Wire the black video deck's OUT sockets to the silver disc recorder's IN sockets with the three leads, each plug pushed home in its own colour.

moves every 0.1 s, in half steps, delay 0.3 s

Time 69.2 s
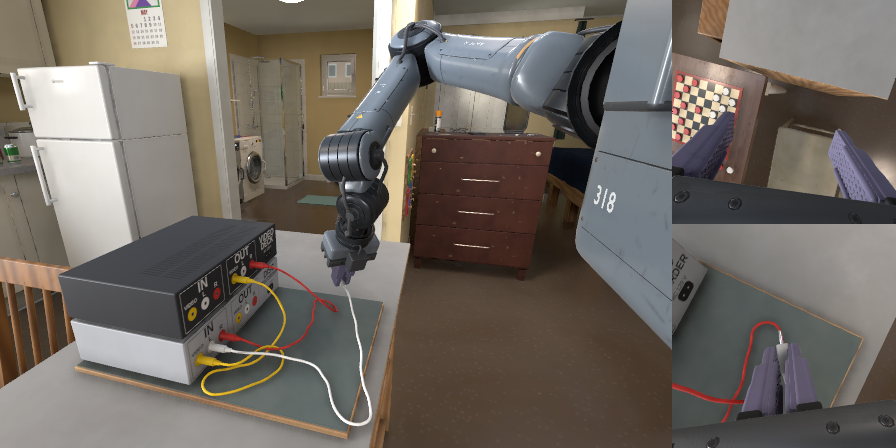C518 R502583410481588543591500541010e543475430 L422509234483594529595523480094e497427252

R457470483500462500500e529508514
R457472483500462500500e531512515
R455474484501464501500e522516512
R454478483499464501500e521516511
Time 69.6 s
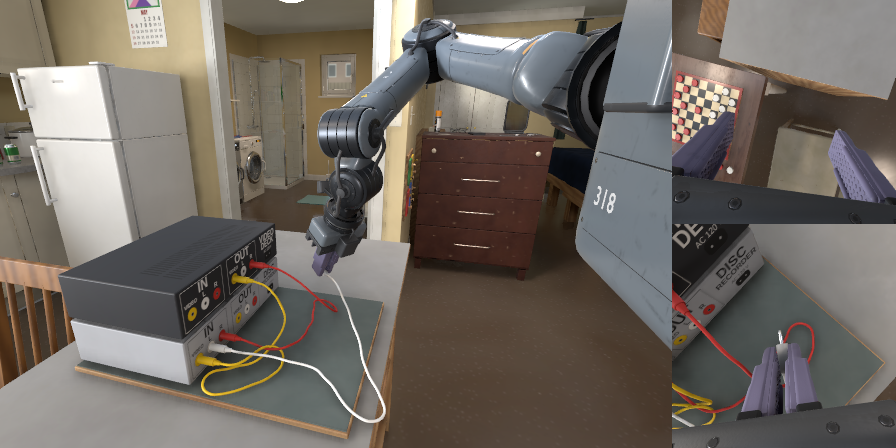C518 R493575406470588536576500565010e550475433 L422509234483594529595523480094e497427252

R451484482499462501500e518522511
R454492483500462500500e510522507
R454498483500464500500e503510503
R454508485500470500500e494508500
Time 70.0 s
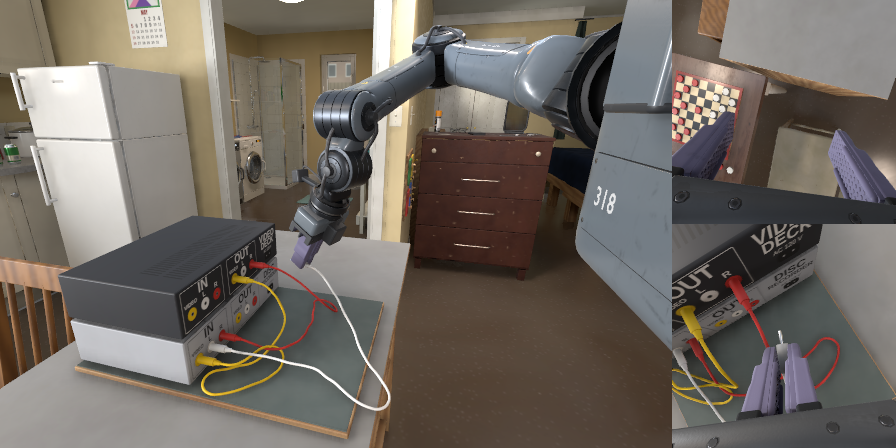C518 R483570402461588526555500584010e554479435 L422509234483594529595524480094e497427252

R457518488499476501500e486510497
R466522490499486501500
R476518498
R484510501
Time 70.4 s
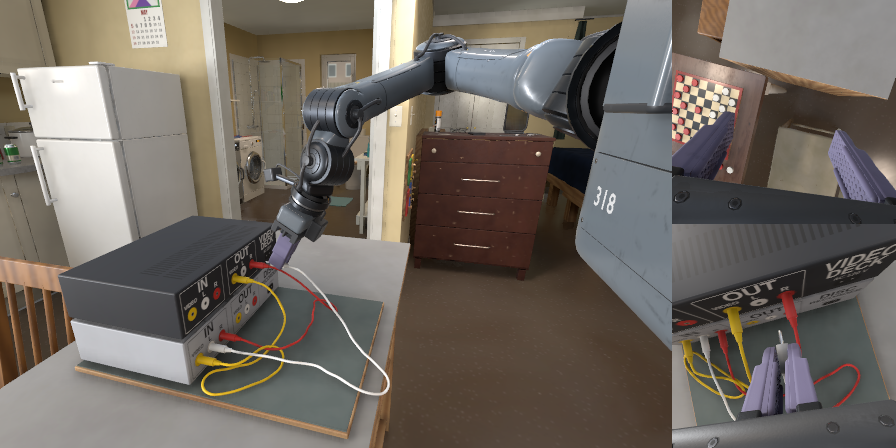C518 R472571399456588515532500595010e553482435 L422509234483594529595523480094e497428252

R489502502
R494498503
R496500501
hold
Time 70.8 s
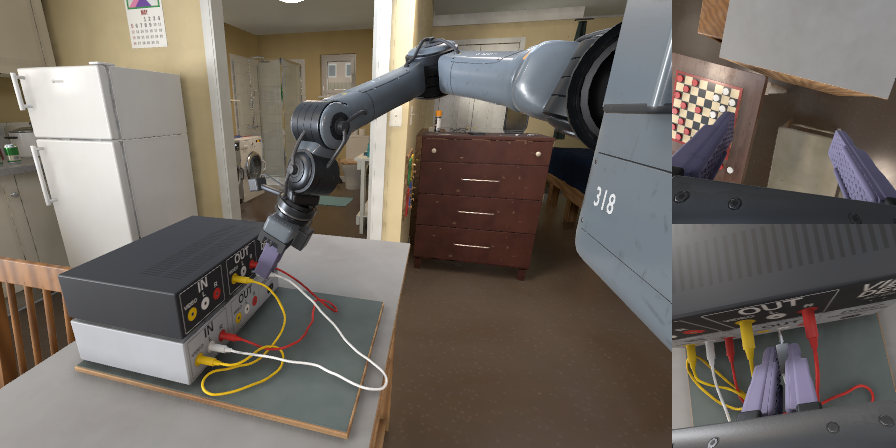C518 R467574399455588513529500596010e550482434 L422509234483594529595523480094e497428252

hold
hold
hold
R496500501501498499500
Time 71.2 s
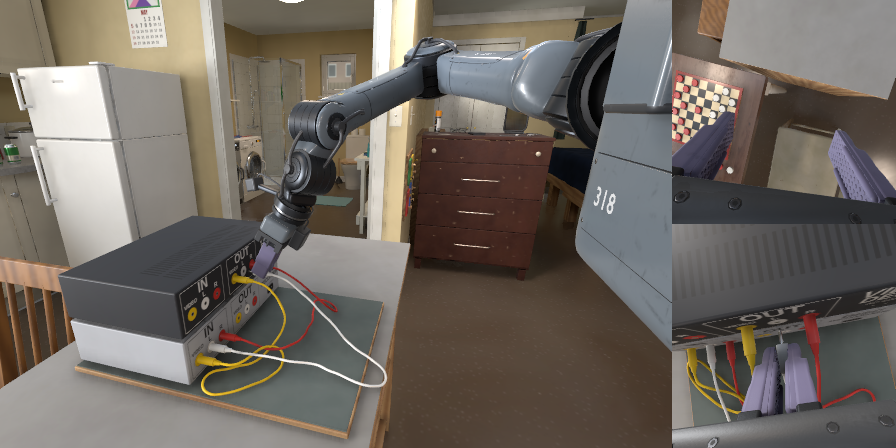C518 R467574399455588513529500596010e549482434 L422509234483594529595523480094e497428252

R491500502
R491500502
R493500501
R493500501
R491500502
R491500502
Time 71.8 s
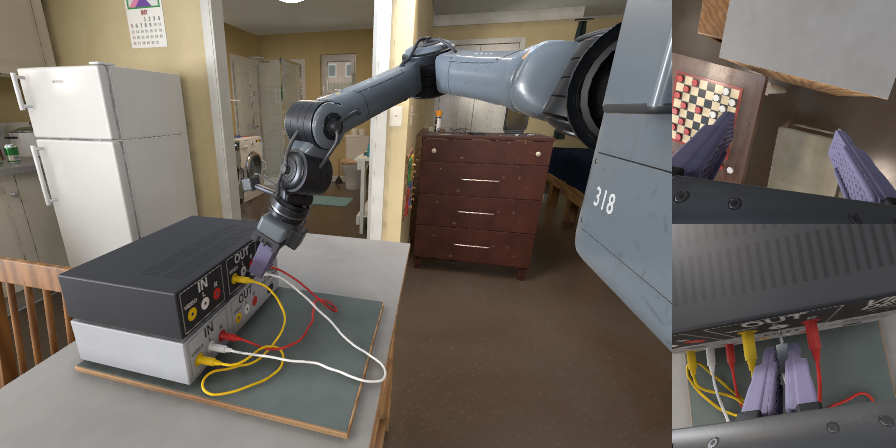C518 R465574399455588514528499596010e548482434 L422509234483594529595523480094e497428252

R491498502500500503500
hold
R494498503
hold
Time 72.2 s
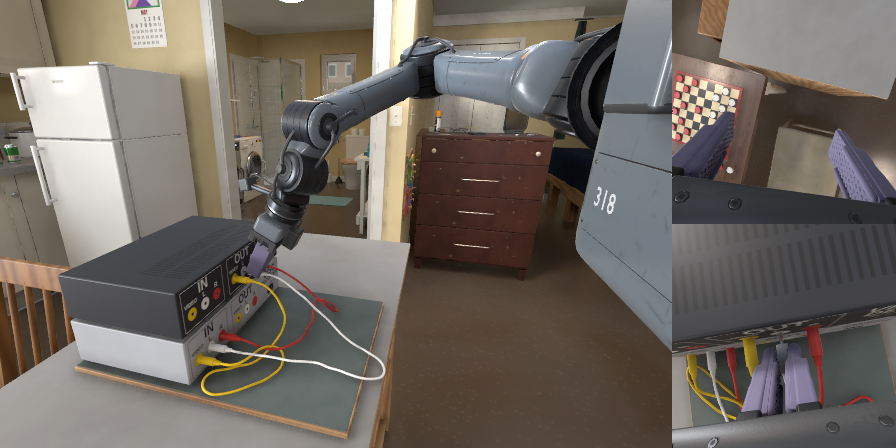C518 R464574399455588513528500596010e547482433 L422509234483594529595523480094e497428252

hold
R488496505
R481496506
R480496508501500504500
R481494506
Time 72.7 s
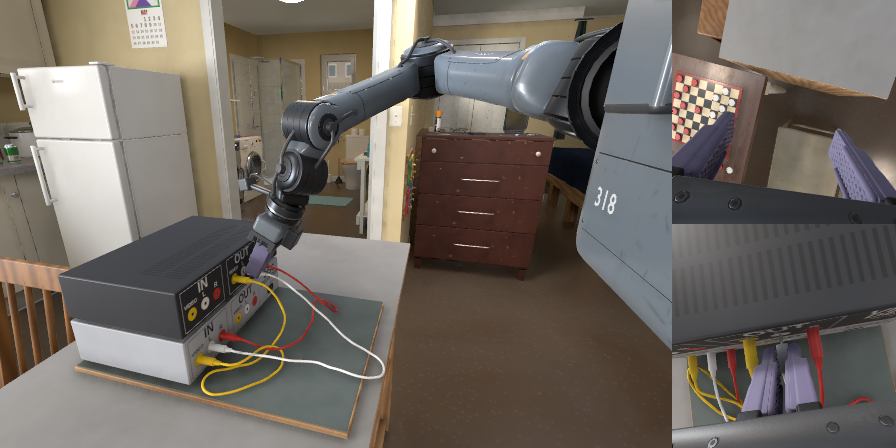C518 R463574400455589513527500596010e547482433 L422509234483594529595523480094e497428252

R479492506503502506500
R476492509
R477492508
R481492506501500507500
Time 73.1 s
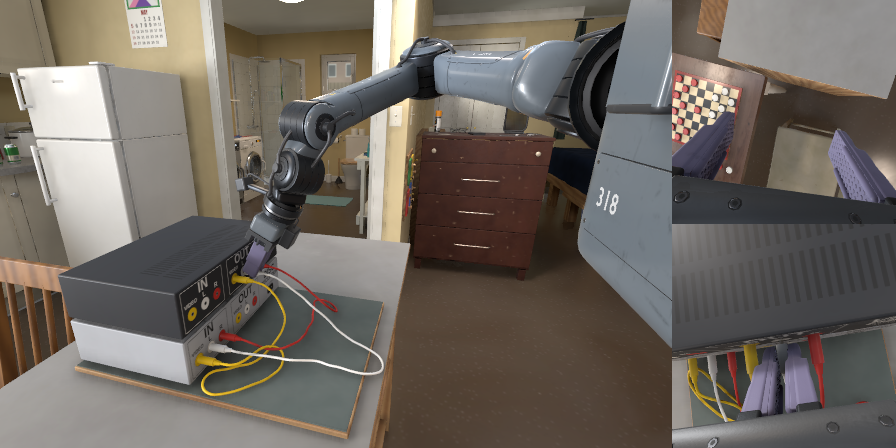C518 R462574400455588513527500596010e546482433 L423509234483594529595523480094e497428252

R486494505501500504500
R493496504
R499498501500500500500
R503500500
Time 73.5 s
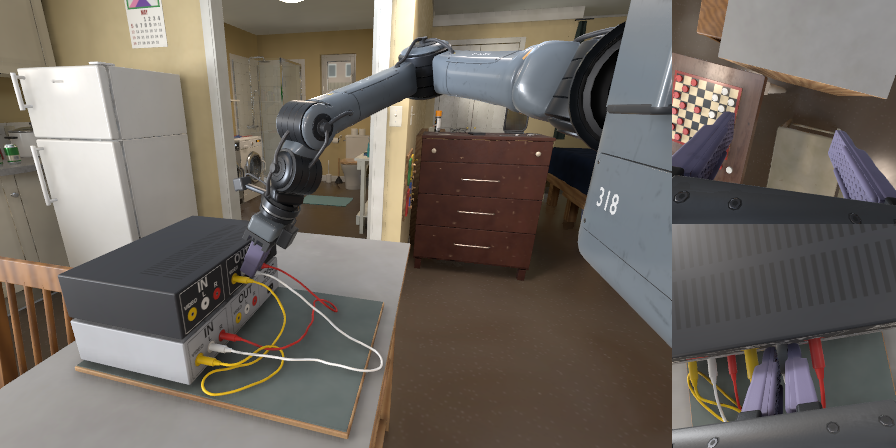C518 R461574400455588513527500596010e546482433 L422509234483594529595523480094e497428252

R504500499
hold
hold
R504500499499500499513
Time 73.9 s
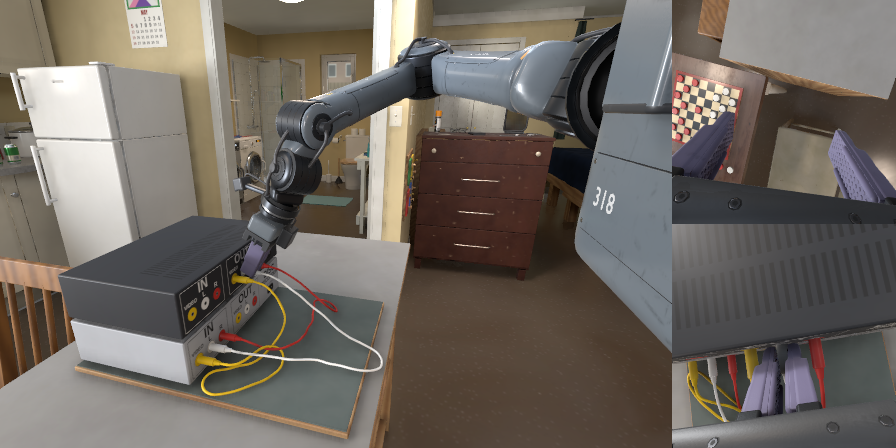C518 R461574400455588513527500596010e546483433 L422509234483594529595524480094e497428252

hold
hold
hold
hold
hold
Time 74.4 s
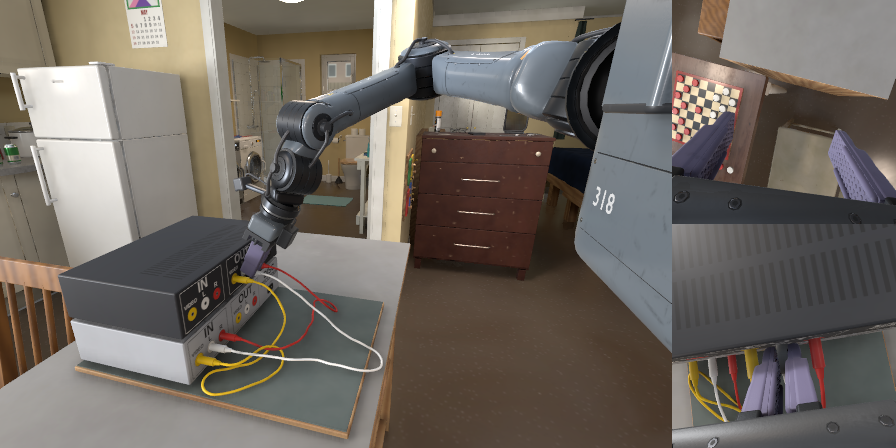C518 R461574400455589513527500596017e547483433 L422509234483594529595524480094e497428252

R503490500
R510474496
R522454491
R535436484501498501500e530470505
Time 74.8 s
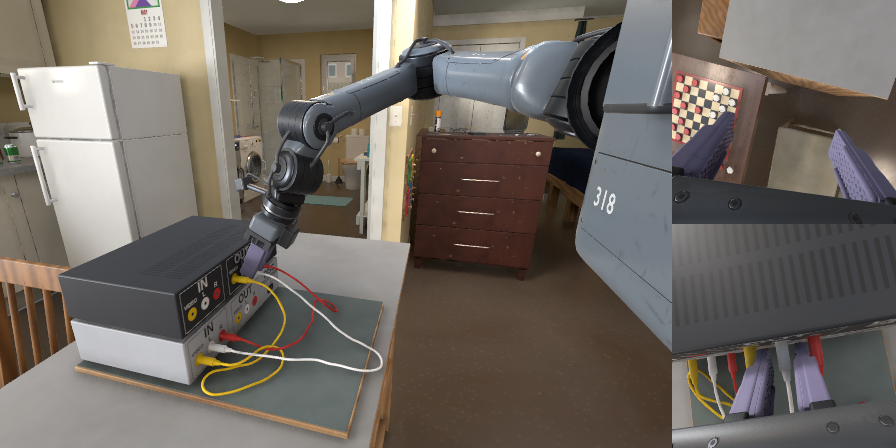C518 R462573400455589513527500596023e547482433 L422509234483594529595523480094e497428252

R544428473503494503519e537466507
R548426461501490504500e538470506
R542434451500488506527
R530446447503488506500
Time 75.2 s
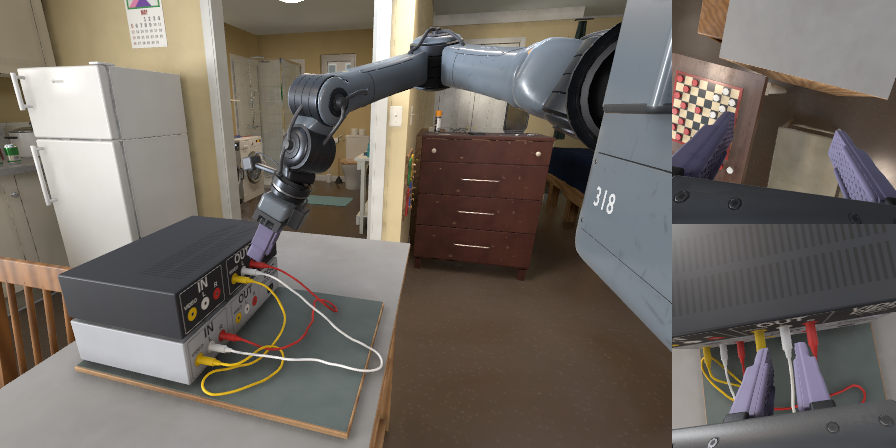C518 R469560396454588512525500597023e553477435 L422509234483594529595523480094e497427252

R516462450501490504500
R506478456500492503500
R503488468500494503500
R502494476
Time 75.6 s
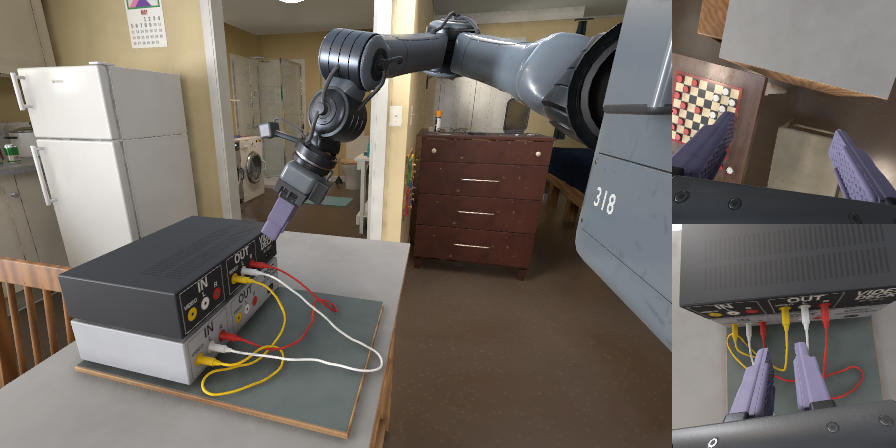C518 R476548384449585509516500599032e556472434 L422509234483594529595523480094e497428252

R502498485
hold
hold
hold
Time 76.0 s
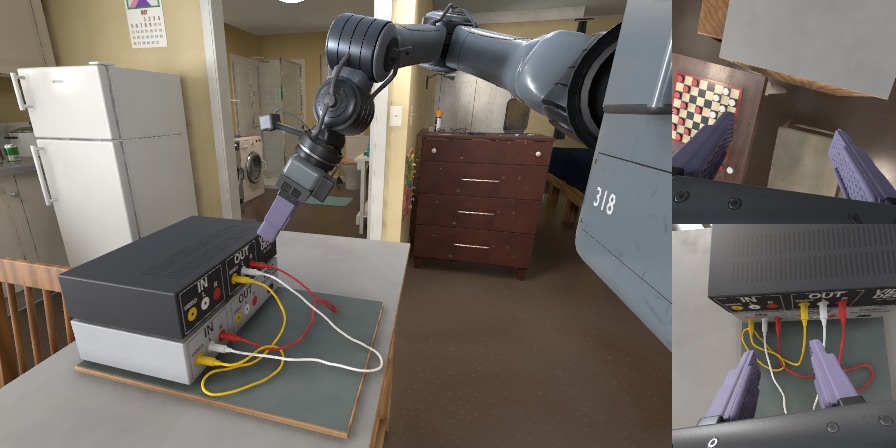C518 R476546380448585508514500599050e554470433 L422509234483594529595523480094e497428252

hold
hold
hold
hold
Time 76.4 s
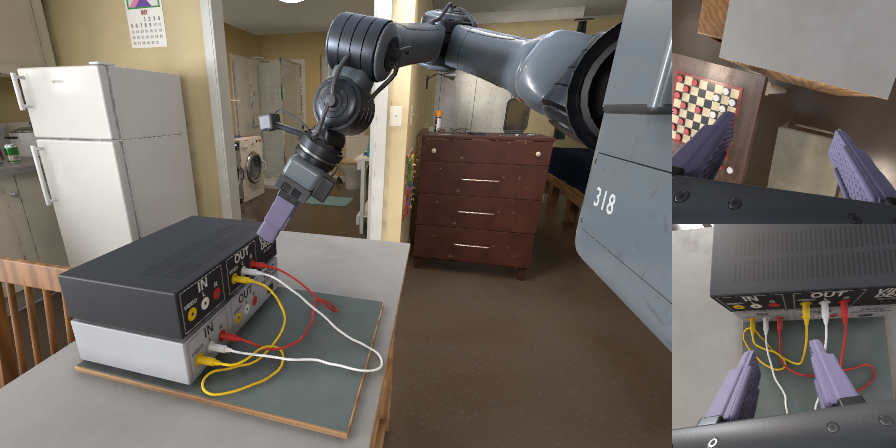C518 R476546380448585508514500599050e553470433 L422509234483594529595523480094e497428252

hold
hold
hold
hold
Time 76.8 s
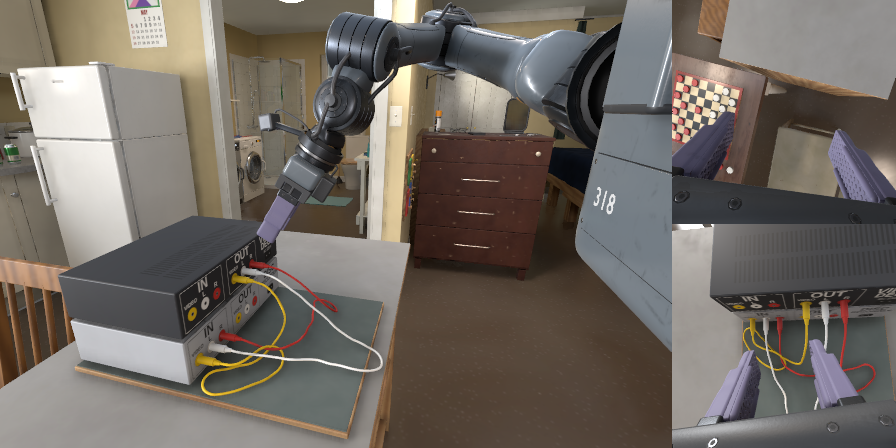C518 R476546380448585508514500599050e553470433 L422509234483594529595523480094e497428252

done
